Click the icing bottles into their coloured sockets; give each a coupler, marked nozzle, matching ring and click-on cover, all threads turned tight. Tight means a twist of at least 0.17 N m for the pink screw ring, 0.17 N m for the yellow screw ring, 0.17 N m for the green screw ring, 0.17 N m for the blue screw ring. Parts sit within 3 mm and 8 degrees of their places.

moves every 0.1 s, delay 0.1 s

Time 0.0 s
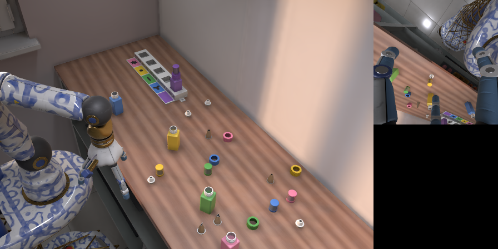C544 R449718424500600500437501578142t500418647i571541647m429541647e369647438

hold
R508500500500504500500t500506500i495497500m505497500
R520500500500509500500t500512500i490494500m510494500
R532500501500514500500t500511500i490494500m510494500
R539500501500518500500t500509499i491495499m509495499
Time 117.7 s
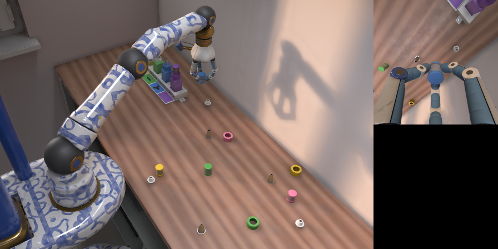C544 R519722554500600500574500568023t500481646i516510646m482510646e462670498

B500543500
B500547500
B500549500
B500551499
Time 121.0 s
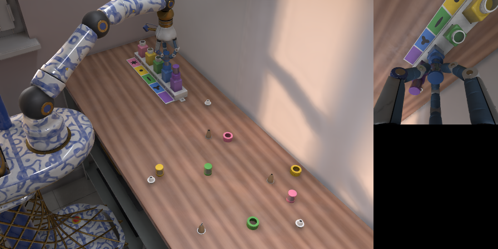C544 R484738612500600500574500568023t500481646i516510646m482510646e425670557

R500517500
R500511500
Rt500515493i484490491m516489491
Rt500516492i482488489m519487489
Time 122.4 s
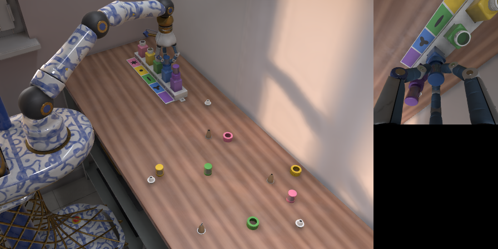C544 R484743612501600501574499568022t500482645i516509645m483511644e424671557

hold
R500515501
R500516501
hold
R501516500
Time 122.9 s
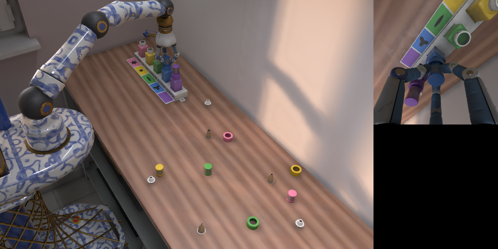C544 R484743612501600501574499568022t500483645i516509644m483511644e424671557

hold
hold
R500505501
R500497501
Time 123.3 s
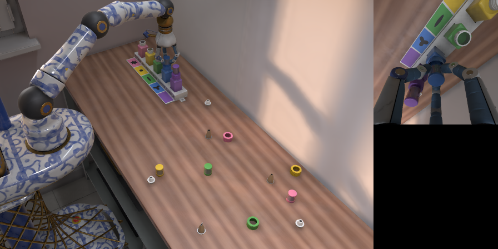C544 R484744612501600501574499568022t500483645i516510644m483511644e425671557

R500496501
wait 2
R500499500t500524486i471483479m529483480
R500500500t500509496i489494495m511493495
Rt500499500i500500501m500500501
Rt500499500i501500500m499500500
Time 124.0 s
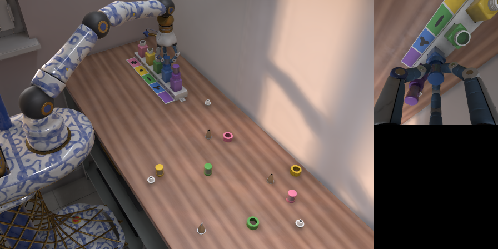C544 R484743612500600500574500568023t500481645i517510645m482511645e425671557

Rt500499499i501501499m499501499
Rt500499499i501501499m499501499
R500499500
R500488500
R501476498
R506466489
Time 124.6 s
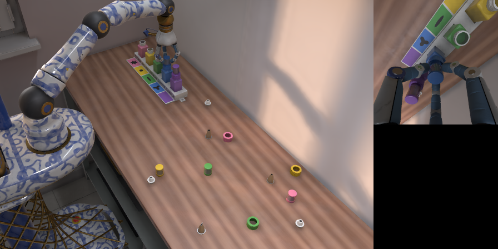C544 R484741612500600500574500568029t500478645i519511645m480512645e425671557

R513462479t500499502i501501502m499500502
R521472466t500501500i497498499m503498499
R526488458500501500500t500512495i483490491m516490492
R529501453t500501500i499499500m501499500
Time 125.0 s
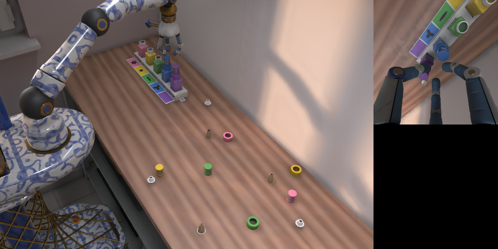C544 R488728604500600500574500568029t500478646i519511646m480512646e426665552

R529508453t500507498i492495497m508495497
R529514454t500492504i510506505m492504505
R529516454m494503503
R528517454e513501486
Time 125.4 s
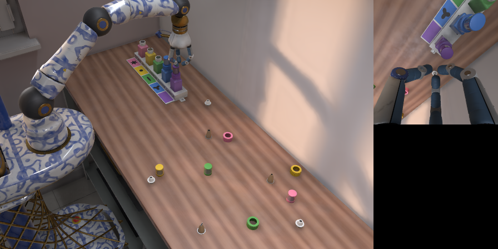C544 R500730584500600500574500567013t500484644i511506643m487508643e430660543

R528518454500501500500
R528518455
R528518454
R528518454
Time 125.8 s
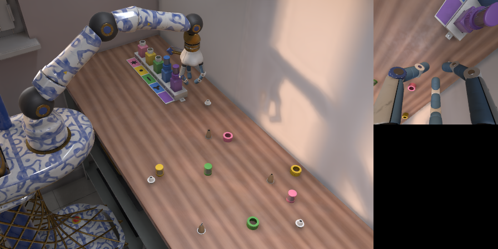C544 R511738564500600500575500566029t500477647i519511646m481511646e437662536

R528517455
R528517454
R528518455
R527518455500501499500
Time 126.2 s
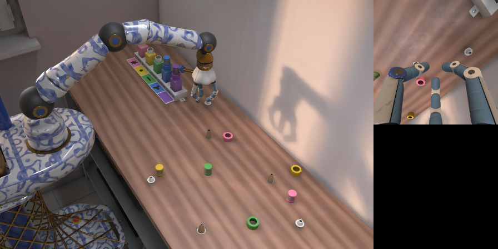C544 R523745545499600500575500566029t500477647i519511646m480511646e445667528

R528518455
R527517456
R527517457
R522514465
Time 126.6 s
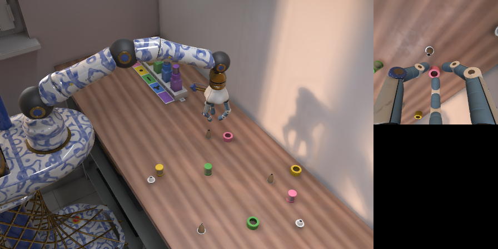C544 R534753526500600500575500566029t500477647i519511646m480511646e454677518

R516510474
R507505487
R502502496
hold
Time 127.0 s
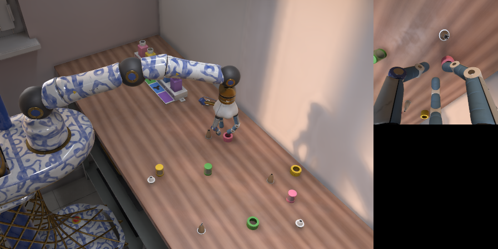C544 R540757514500600500575500566029t500477647i519511646m480511646e460687510

hold
hold
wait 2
R501499500
hold
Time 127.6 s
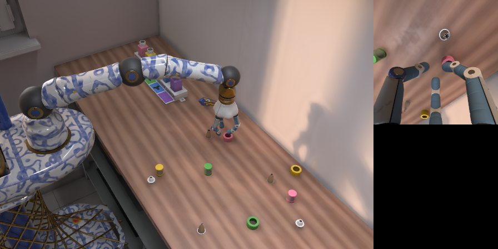C544 R540757514500600500575500566029t500477647i519511646m480511646e460687510

hold
hold
B500498500
B500494500
R500500500 B500487500
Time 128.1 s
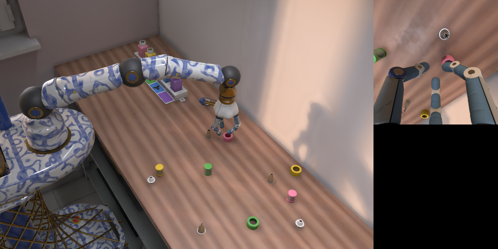C544 R541757514500600500575500566029t500477647i519511646m480511646e460688510

B500480500
B500474500
B500468500
B500462500
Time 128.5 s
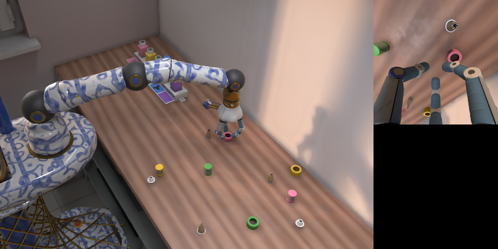C544 R545757508500600500575500566029t500477647i519511646m480511646e464688503

B500456500
B500452500
B499448500
B499445500
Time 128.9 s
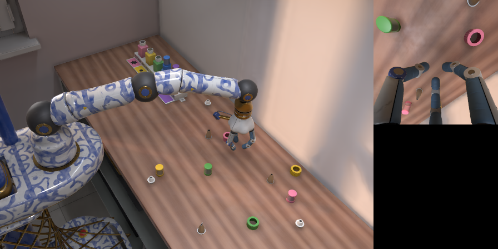C544 R554757493500600500575500566029t500477647i519511646m480511646e473688488

B500443500
B500441500
B500440500
B500440500
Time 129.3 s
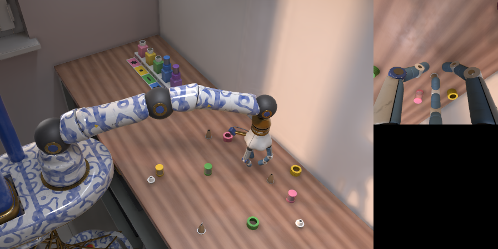C544 R566757472500600500575500566029t500477647i519511646m480511646e485688468

B500440500
B500442500
B500446500
B500449500
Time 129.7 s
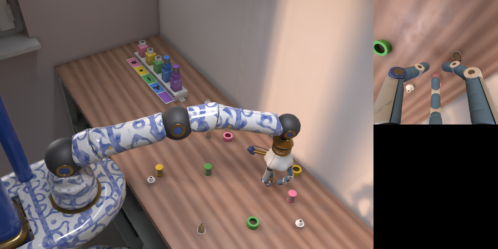C544 R579757450500600500575500566029t500477647i519511646m480511646e498688447

B499452500
B499457500
B500463500
B500469500
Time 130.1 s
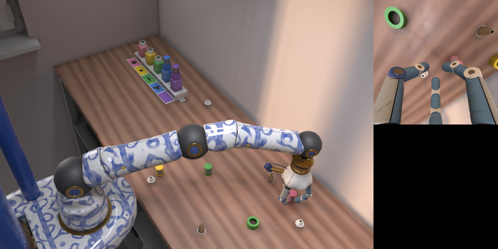C544 R590757431500600500575500566029t500477647i519511646m480511646e510688426

B500475500
B500480500
B500488500
B500494500
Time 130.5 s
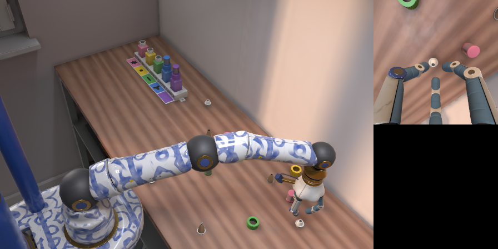C544 R595757423500600500575500566029t500477647i519511646m480511646e514688419

hold
hold
hold
hold
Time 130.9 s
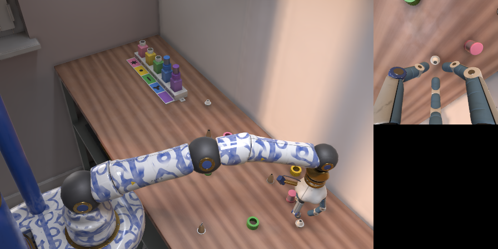C544 R596757422500600500575500566029t500477647i519511646m480511646e515688418

R500507498
R501515497500500499500
R501519497
R501516497500500499500
R501509498
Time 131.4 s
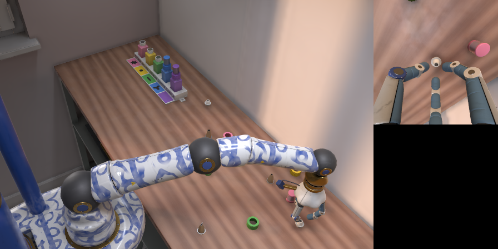C544 R596762421501600500575500566029t500477647i519511646m480511646e515689418

hold
R500500500
hold
R500501500
R501507501
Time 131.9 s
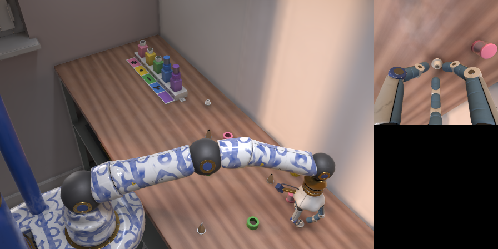C544 R596765421501600500575499566029t500477647i519511646m480511646e515689418

R502514502501501499500t500503499i498499500m502499500
R502516501t500506499i496498500m504498500
R500512500500500500500t500505500
R500506500t500504500i496498500m504498500
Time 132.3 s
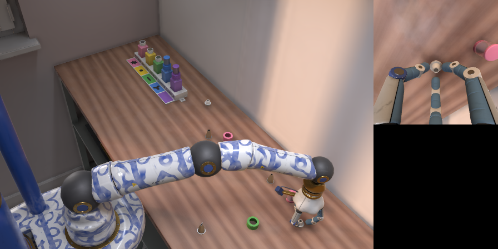C544 R597769421502600501576498565026t500480646i518511646m482510646e516692418

Rt500504500i496498500m504498500
Rt500505500i496498500m504498500
Ri496497500m504498500
Rt500504500i496497500m504497500
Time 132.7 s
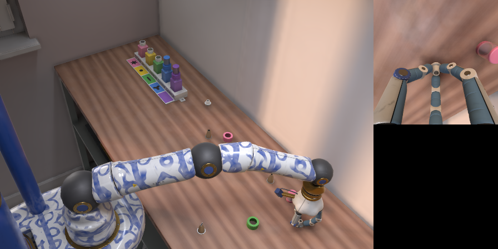C544 R597771421502600500575499566015t500485646i514508646m486508647e516693418

Rt500499500i500499500m502499500
Rt500504498i494496497m506497497
Rt500509495i488493493m512493493
Rt500514493i483491490m516491490
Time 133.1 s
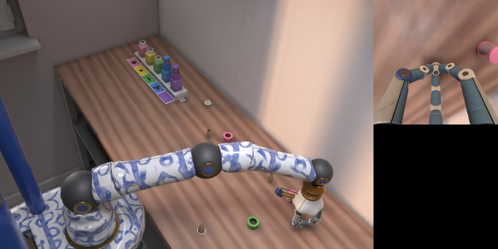C544 R597771421502600500575498566012t500486647i513507647m488507647e516693418

Ri484492490
R499498501t500512494
R497490504
R493481510
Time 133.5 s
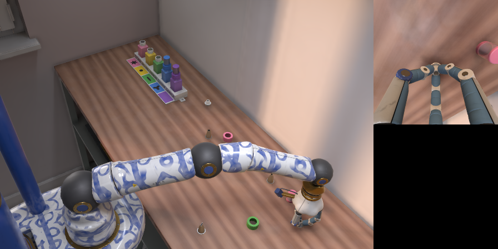C544 R597771422502600500575499566009t500488646i511507646m489507646e516693418

R486476522
R478475534
R473476540
R472477541
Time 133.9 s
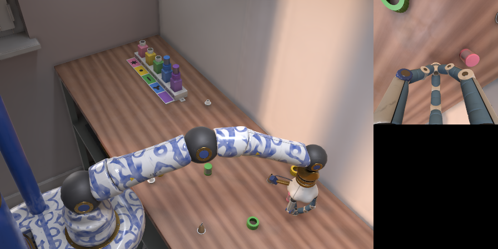C544 R592762430502600500575498566009t500488646i511507646m489507646e511681424

R472479542
R472479542
R471480542
R471480542500499502500
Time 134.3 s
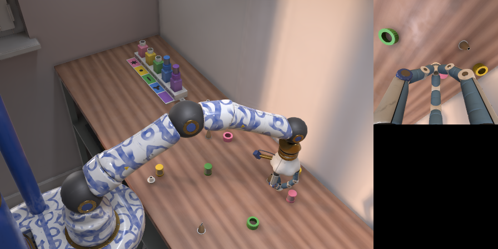C544 R579752450503600500575498566009t500488646i511507646m489507646e500665436

R471480543
R472481543
R471480543
R471480542e479491519
